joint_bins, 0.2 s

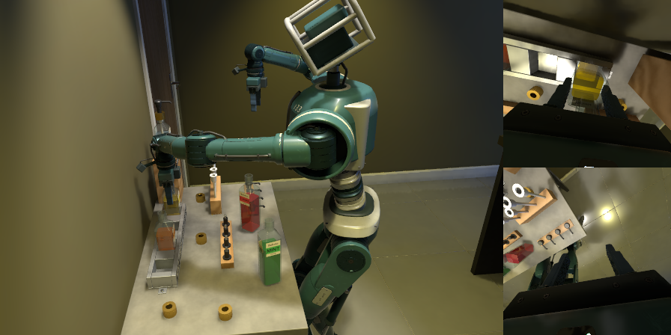R joints 106 79 -82 121 105 -109 44, 341 -344 334, 0 0 -100, 0 -100 0, 68. L joints 86 4 -106 51 98 -75 64, 575 35 106, 0 -1 -100, 31 -95 0, 56. Torso joints 440. Base. Camera -13 1154 821, 22 -87 -45, -97 -23 -3

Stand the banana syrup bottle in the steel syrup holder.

128 128 128 128 128 128 128 157 126 128 128 127 127 129 128 104 128 128 128 128
